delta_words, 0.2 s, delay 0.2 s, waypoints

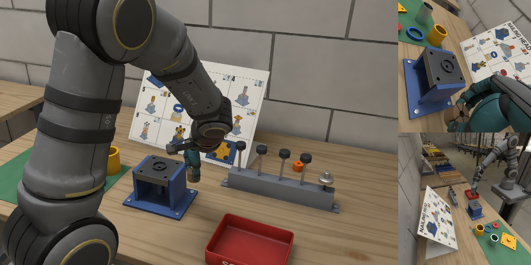R -10 467 685, 0 100 0, -23 0 97, 22, tips 13 22 104, 20 56 105, 5 56 105. Base. Camera 605, 0 47 88, 100 0 0

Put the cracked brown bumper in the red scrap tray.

R right 74 down 26 near 68 cw 14 close 15t501514496i499492498m499492497 B500500500
